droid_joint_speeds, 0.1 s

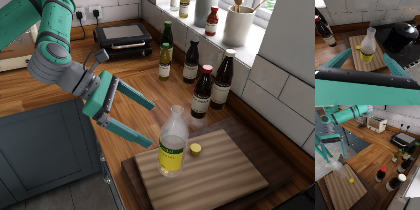R joints 8 108 82 142 125 73 -88, 212 -530 1164, 22 -76 -61, -96 -28 0, 128. Camera -191 -675 1589, 73 22 -65, 31 -95 3

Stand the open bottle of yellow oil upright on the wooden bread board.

[-0.01, -0.03, -0.05, 0.02, -0.03, 0.04, 0.02, 0.00]
